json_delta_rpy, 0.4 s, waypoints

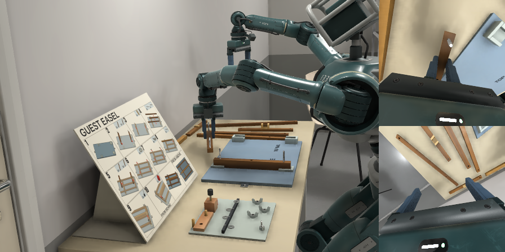R 481 -404 1053, -1 -1 -100, 42 91 -1, 110. L 539 -56 846, 0 0 -100, -96 -27 0, 20. Base. Camera 111 1533 1323, 29 -92 -26, -96 -29 -6

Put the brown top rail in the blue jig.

{"right": {"position": {"x": 0.1, "y": -0.1, "z": -0.1}}, "left": {"position": {"x": -49.3, "y": -39.1, "z": 11.0}, "rotation": {"roll": 0.3, "pitch": 0.1, "yaw": 26.4}, "grip": 0.00}, "base": {"forward": -0.2, "left": 0.1, "turn_left": 0.0}}
